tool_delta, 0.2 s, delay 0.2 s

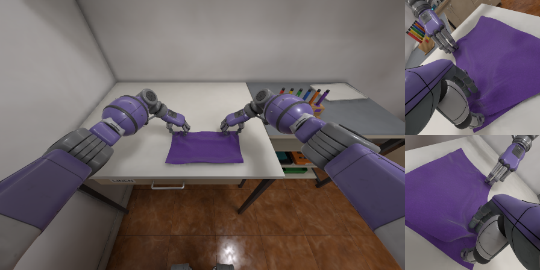R 146 502 456, 0 99 10, -100 0 0, 40, tips 15 19 124, 21 75 125, 4 74 125, -12 75 122. L -119 502 455, -1 99 10, -100 -1 1, 40, tips 15 -19 124, 24 -74 125, 6 -74 125, -10 -40 66. Base. Head 0 49. Camera 1328, 0 75 66, 100 0 0

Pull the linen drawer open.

R500497500500500500501t500500500i500500500m500501499r499500500 L500502500500500500499t500500500i500500500m500499500r500500500
